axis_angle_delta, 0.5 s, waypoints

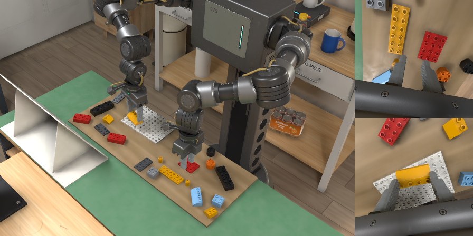R 522 -89 86, 1 0 -100, -17 -99 0, 56. L 550 211 69, 0 0 -100, -100 -6 0, 29. Base. Camera 1321 879 1172, -55 -51 -66, -70 71 3

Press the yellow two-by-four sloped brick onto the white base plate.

right position: -4.2 -4.3 -0.6; rotation: 0.00 0.00 -1.00 48.7; gripper: 4.6
left position: -0.1 0.0 0.1; rotation: -0.06 -0.50 -0.87 0.6
base: 0.0 0.0 0.0
